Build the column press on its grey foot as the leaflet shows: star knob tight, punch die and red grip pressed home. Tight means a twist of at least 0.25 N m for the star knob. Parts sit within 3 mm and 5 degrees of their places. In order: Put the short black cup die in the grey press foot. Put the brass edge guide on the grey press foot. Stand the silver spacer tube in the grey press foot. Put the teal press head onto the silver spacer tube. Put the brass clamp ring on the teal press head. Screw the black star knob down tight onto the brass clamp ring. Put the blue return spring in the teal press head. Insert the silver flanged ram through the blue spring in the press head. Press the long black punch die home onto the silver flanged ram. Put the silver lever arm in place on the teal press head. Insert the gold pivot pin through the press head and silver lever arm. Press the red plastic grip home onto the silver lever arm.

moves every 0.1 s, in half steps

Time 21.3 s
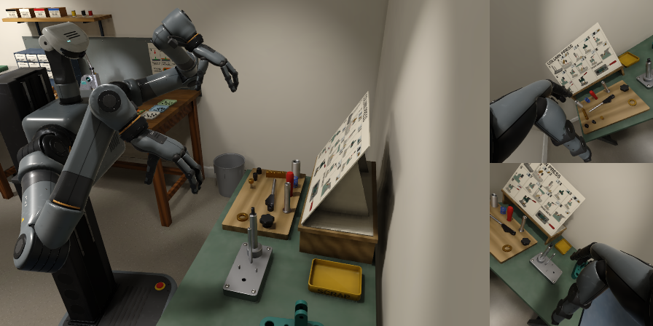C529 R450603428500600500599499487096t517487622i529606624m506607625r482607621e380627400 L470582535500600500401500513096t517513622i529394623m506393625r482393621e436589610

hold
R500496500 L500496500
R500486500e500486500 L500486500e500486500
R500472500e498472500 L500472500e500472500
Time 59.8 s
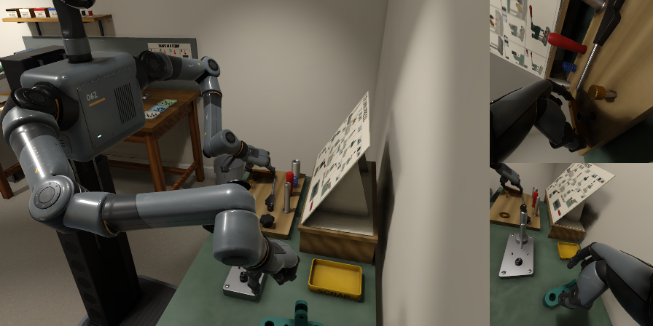C529 R502638383491599509581502559032t517513623i527580625m506544575r487540567e406592391 L505670549516583553402505521047t515497623i527412625m506456568r487460560e455586605

L502468492501502502500
L503450485
L503432471500504504500t504476499m500500497r500499498
L506420456499506507500
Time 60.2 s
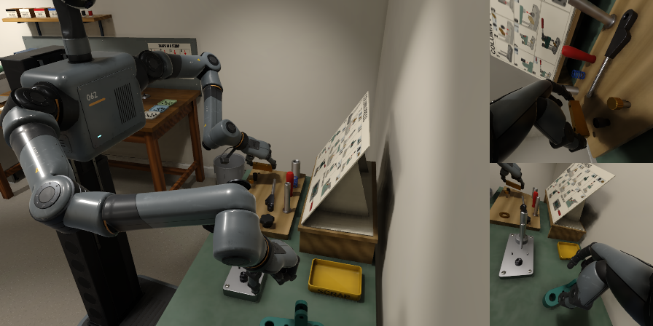C529 R502638383491599509581502559032t517513623i527580625m506544575r487540567e406592391 L506658544516583553403503524047t516498624i527412625m506456565r487458557e456582605

L510414442498506508500
L512416430498508508500e533486473
L514422420498508508500
L515428415498506505500
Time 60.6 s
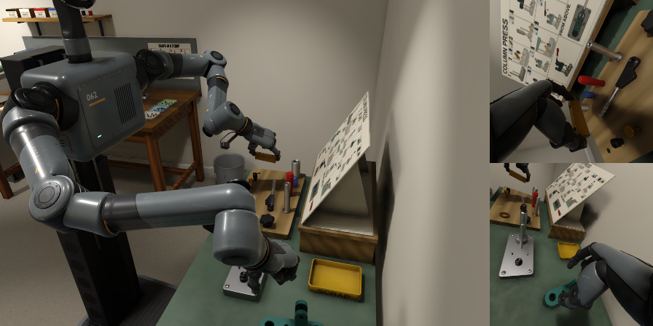C529 R502638383491599509581502559032t517513623i527580625m506544575r487540567e405592391 L508641529514585551404498529047t516498624i527412625m506456564r487458556e462579600

L517438409498506505500
L518444404498504505500
L516452398497504504500
L514458395496504502500e548514408
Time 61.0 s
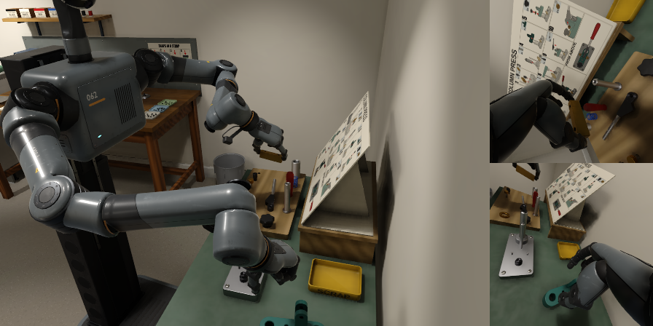C529 R502638383491599509581502559032t517513623i527580625m506544575r487540567e405592391 L512631511513586549405496532047t516498624i527412625m506456564r487458556e473585584

L511466394496502500500e543508402
L507472391
L502478390496500497500
L499480389
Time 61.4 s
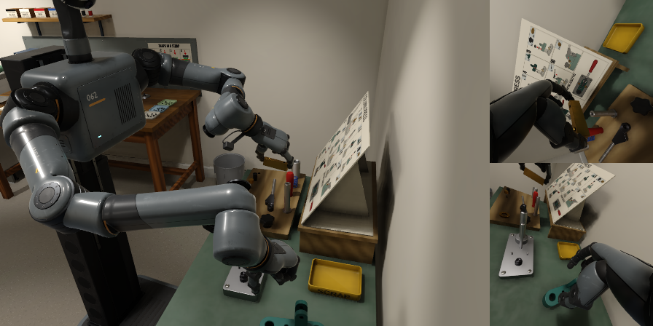C529 R502638383491599509581502559032t517513623i527580625m506544575r487540567e405592391 L514625484513587547405497532047t516498624i527412625m506456564r487458556e480587562

L493484390498500496500
L488486389500502496500e504492393
L481490390500502496500e496488391
L475492391499500494500e486488394
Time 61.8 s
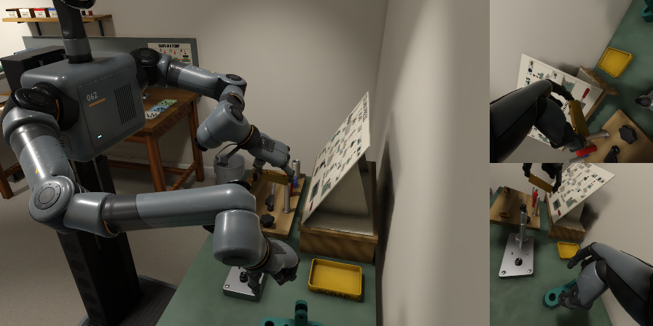C529 R502638383491599509581502559032t517513623i527580625m506544575r487540567e405592391 L512623460515587548405499532047t516498624i527412625m506456564r487458556e481586538

L470500394e477490394
L467506393500500496500
L461516398502500495500t504475499m500499500r500499500
L456528406501498493500e452482403
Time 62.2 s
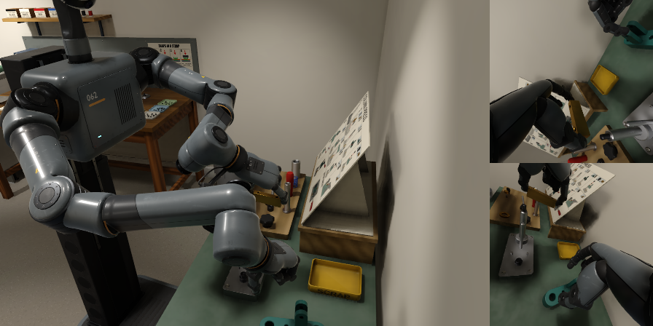C529 R502638383491599509581502559032t517513623i527580625m506544575r487540567e405592391 L506624440517586549405502531047t517498624i527412625m506456564r486458556e474584514

L456546422501496493500e448488417
L458562439499496494500e443512433
L459582461500494496500e445520445
L461594482501492497500e455514463
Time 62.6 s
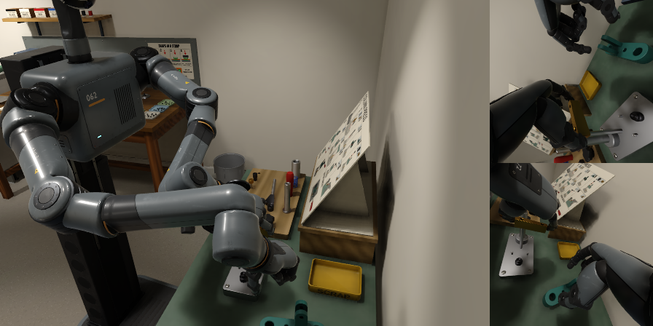C529 R502638383491599509581502559032t517513623i527580625m506544575r487540567e405592391 L496640425519584551404505527048t517498624i527412625m506455564r486457556e462584498

L470598500501494497500e467510472
L477594508501494497500e470516482
L486580512499494498500e474526489
L490562510
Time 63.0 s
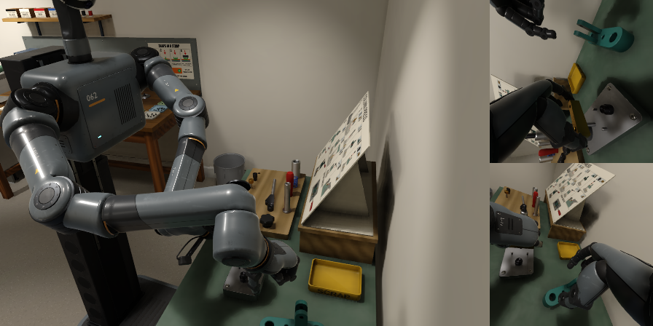C529 R502638383491599509581502559032t517513623i527580625m506544575r487540567e405592391 L491659427517583553403506522048t517498624i527412625m506455564r486457556e454588493

L495540507
L497522504
hold
L500502500
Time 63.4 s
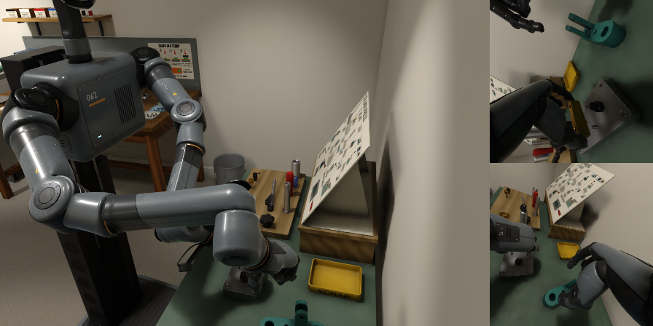C529 R502638383491599509581502559032t517513623i527580625m506544575r487540567e406592391 L491664428517583552403506522048t517498624i527412625m506455564r486457556e452592493

hold
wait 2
L500500500
L500504500
L501512502
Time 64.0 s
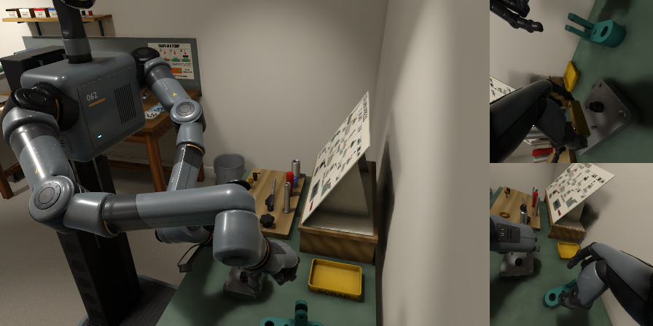C529 R502638383491599509581502559032t517513623i527580625m506544575r487540567e406592391 L491664428517583552403506522048t517498624i527412625m506455564r486457556e451592493

L501516502497500499500
L501516502
L501514502
L500510500
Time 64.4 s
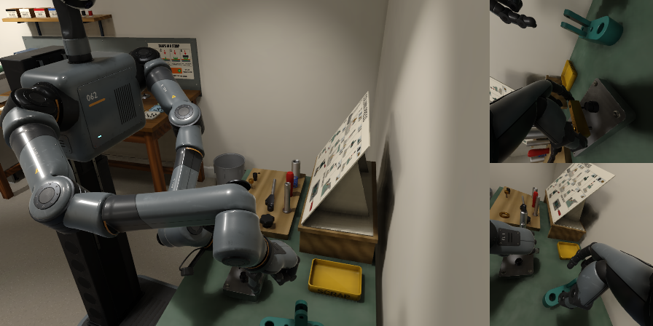C529 R502638383491599509581502559032t517513623i527580625m506544575r487540567e405592391 L491668428518584551403507522048t517498624i527412625m506455564r486457556e450594493

L500506500
hold
hold
hold
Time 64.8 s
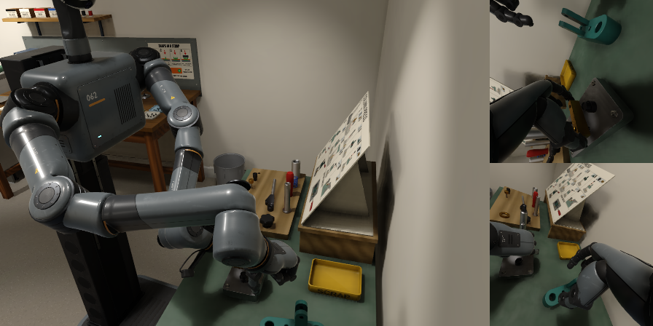C529 R502638383491599509581502559032t517513623i527580625m506544575r487540567e405592391 L491669428518584551403507522048t517498624i527412625m506455564r486457556e449595493

L500502500
L500506500t501481500i498518499
L498506501t500494500i499506500
Lt500501500i500499500
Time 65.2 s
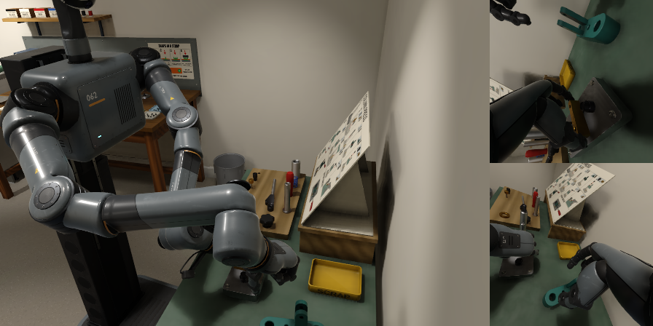C529 R502638383491599509581502559032t517513623i527580625m506544575r487540567e405592391 L491670428518584551403507522048t517498624i527412625m506455564r486457556e448595493

L499500498t500501500i500499500
L500500500t500502500i500499500
Lt500502500i500498500
Lt500505500i500494500m500500502r500501502
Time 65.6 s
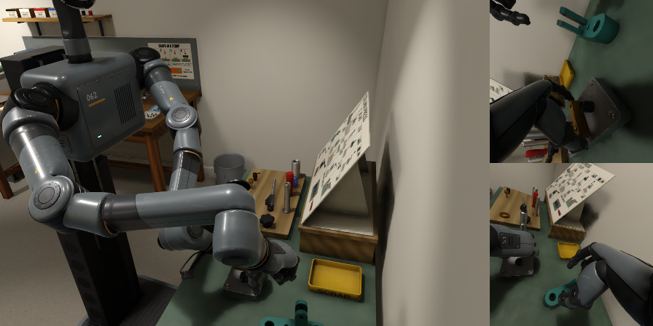C529 R502638383491599509581502559032t517513623i527580625m506544575r487540567e405592391 L491670428518584551403507522052t517501623i528409625m506455564r486457556e448595493

Lt500506500i501492500m500501505r500501505
Lt500503500i501494500m500502507r500501505
Li500498500m500501507r500501505
Lm500500506r500501505
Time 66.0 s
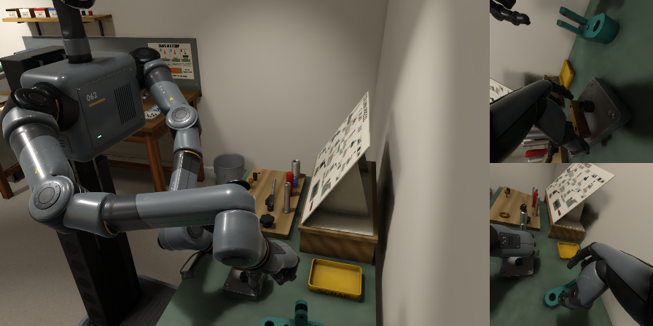C529 R502638383491599509581502559032t517513623i527580625m506544575r487540567e405592391 L491670428518584551403507522060t517505623i528401625m506457571r487458562e448595493

Lr500501504
Lr500501503
L500498500m500500501
L500490500r500500501
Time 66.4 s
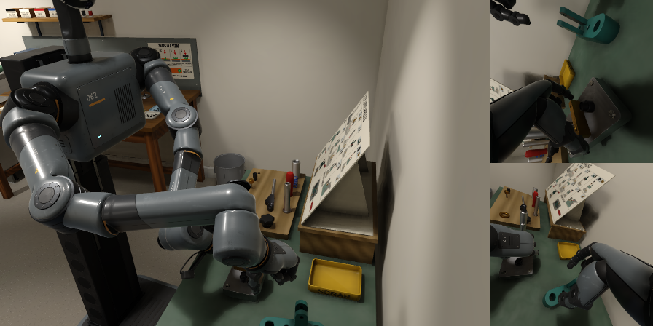C529 R502638383491599509581502559032t517513623i527580625m506544575r487540567e405592391 L491670428518584551403507522059t517505623i528402625m506456574r487460566e448595493

L500480500
L500462500
L500448500
L500442500e533464511
